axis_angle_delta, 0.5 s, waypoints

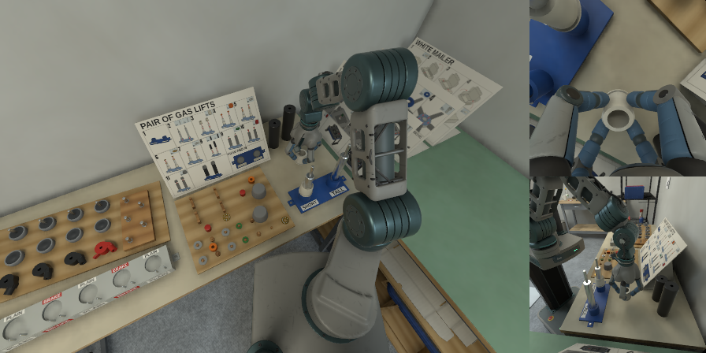R 578 28 78, 0 0 -100, 94 34 0, 40, tips 0 -29 157, 30 0 157, 0 30 157, -28 0 157. Base. Head 1 57. Camera 10 164 788, 55 1 -84, 2 -100 0

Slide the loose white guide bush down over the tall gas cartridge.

position: -2.2 -3.1 17.7; rotation: -0.21 0.98 -0.05 0.2; gripper: 2.5; thumb: 0.0 0.4 -0.1; index: -0.8 0.0 -0.2; middle: 0.0 -0.5 -0.2; ring: 0.7 0.0 -0.2
base: 0.0 0.0 0.0
head: -0.1 0.0
